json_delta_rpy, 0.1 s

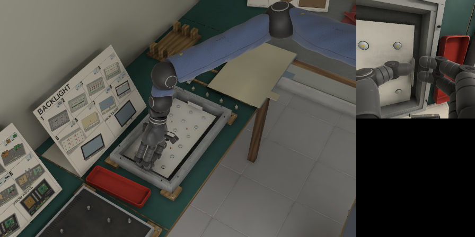R 826 54 47, 0 31 -95, -1 95 31, 9, tips 0 -16 157, 15 15 159, -15 15 159. Base. Camera 235 790 1304, 37 -57 -74, -84 -54 0

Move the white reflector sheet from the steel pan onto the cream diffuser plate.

{"arm": {"position": {"x": 0.3, "y": 0.7, "z": -4.3}, "grip": 0.02, "index": {"index_x": 0.0, "index_y": -0.9, "index_z": -0.1}}}
